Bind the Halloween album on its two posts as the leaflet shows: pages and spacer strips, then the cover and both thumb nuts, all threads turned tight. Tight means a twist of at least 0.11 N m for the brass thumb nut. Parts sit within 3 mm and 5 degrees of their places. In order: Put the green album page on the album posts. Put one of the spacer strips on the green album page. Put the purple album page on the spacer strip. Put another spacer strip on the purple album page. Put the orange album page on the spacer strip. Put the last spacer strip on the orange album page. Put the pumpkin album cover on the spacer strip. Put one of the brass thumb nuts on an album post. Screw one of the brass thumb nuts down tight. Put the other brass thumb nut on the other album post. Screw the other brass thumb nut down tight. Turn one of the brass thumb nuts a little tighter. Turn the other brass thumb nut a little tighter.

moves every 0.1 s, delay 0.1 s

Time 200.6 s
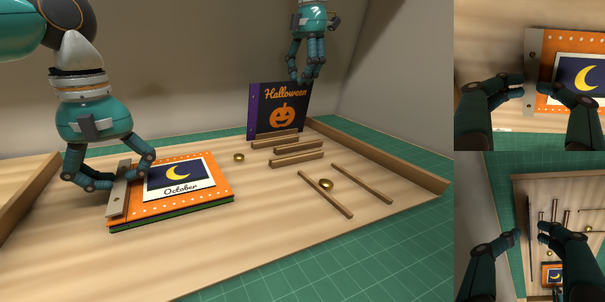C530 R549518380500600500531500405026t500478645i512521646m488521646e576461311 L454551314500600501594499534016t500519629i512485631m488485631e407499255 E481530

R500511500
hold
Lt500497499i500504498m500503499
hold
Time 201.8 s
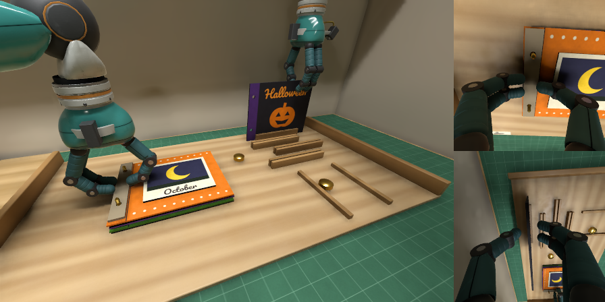C530 R549520380500600500531500405026t500478645i512521646m488521646e576462311 L454553314500600501594500534016t500519629i512486631m488486631e408500255 E481530

hold
Rt500504500i500496500m500496500 Lt500497499i500502499m500502499
Rt500505500i500495500m500495500 Lt500499500i500501500m500501500
Rt500505500 Lt500501500i500499500m500499500
Rt500505500i500495500m500495500 Lt500503500i500498500m500498500
Rt500505500i500495500m500495500 Lt500504500i500496500m500496500
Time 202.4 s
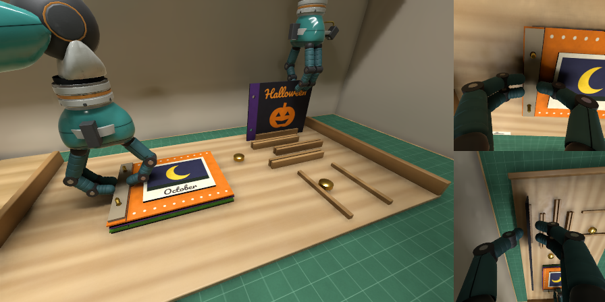C530 R549520380500600500531500405017t500483645i512516647m488516647e576462311 L454553314500600501594500534016t500519630i512486631m488486631e408500255 E481530

Rt500505500i500495500m500495500 Lt500508500i500490500m500490500
Rt500505500i500495500m500495500 Lt500505500
Rt500505500i500495500m500495500
Rt500505500i500495500m500495500 Li500497500
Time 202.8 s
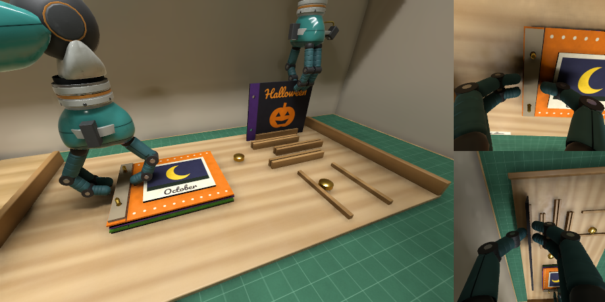C530 R549520380500600500531500405005t500489645i512511647m488511647e576462311 L454553314500600501594500534032t500526630i512477631m488477631e408500255 E481530

Rt500505500i500495500m500495500
Rt500505498i500496498m500496498
Rt500514492i500489494m500489494
Rt500523485i500482490m500482490
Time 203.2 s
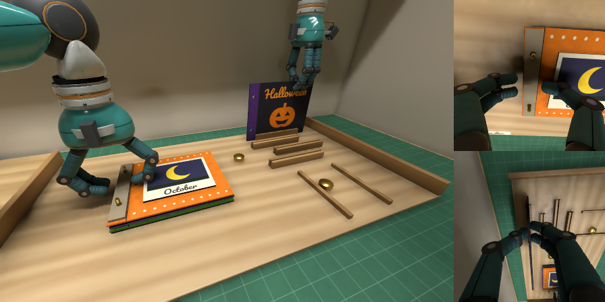C530 R549521380500600500531500405000t500491646i512508647m488508647e576462311 L454553314500600501594500534034t500526630i512475631m488475631e408500255 E481530

Rt500525484i500480489m500480489
R500499500 L500499500
R500494500m500480490 L500493500
R500488500 L500486500
R497482496499502501500 L500480500
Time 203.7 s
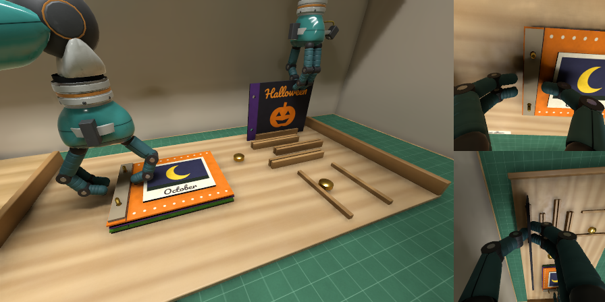C530 R549519380500600500531500405000t500493645i512507646m488507646e576461311 L454551314500600501594499534034t500526630i512475631m488475631e407498256 E481530

R492478490497504502500 L500476499501503499500e497493501
R483480480494509504500 L502472498505515497500
R474483469490514505500 L505470497509527496500
R470486463488516506500e508493498 L507471496512535496500
